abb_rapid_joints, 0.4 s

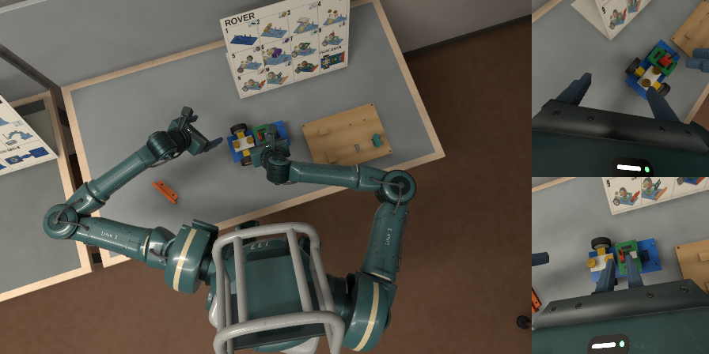R joints 89 2 -94 104 -129 72 73, 429 154 958, 52 38 -77, 59 -81 0, 20. L joints 101 98 -101 133 -99 54 14, 402 330 973, 56 -25 -79, -41 -91 0, 97. Torso joints 364. Base. Camera 143 56 2008, 16 5 -99, 30 -95 0
T_ROB_R: MoveAbsJ [89.5,2.4,-93.6,103.8,-129.3,71.7,72.8], vmax, fine, tool0;
T_ROB_R: g_MoveTo 19.9;
T_ROB_L: MoveAbsJ [100.6,97.8,-100.5,132.8,-99.4,53.6,13.6], vmax, fine, tool0;
T_ROB_L: g_MoveTo 96.9;
Set_torso [364.2];
Set_base [0.0,0.0,0.0];

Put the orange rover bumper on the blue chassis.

T_ROB_R: MoveAbsJ [90.5,2.4,-92.5,103.9,-127.9,72.5,72.2], vmax, fine, tool0;
Set_base [0.0,0.0,0.1];
